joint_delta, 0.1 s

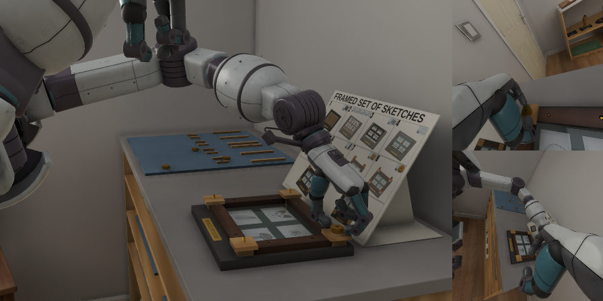R joints 140 98 -44 120 132 -103 -4, 342 -444 384, 0 0 -100, 71 71 0, 16, tips 24 32 133, 26 84 135, 8 55 93. L joints 140 -1 -105 80 97 -41 15, 718 -368 44, 1 -2 -100, -38 92 -2, 16, tips 24 -33 133, 26 -83 135, 9 -55 93. Torso joints 281. Base. Camera 167 -1109 427, 38 89 -24, 92 -39 0

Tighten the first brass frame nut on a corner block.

R500500500500500500500501t500500500m500500500 L498500499500498501501489t500491500i501506500m500500500 B500500500
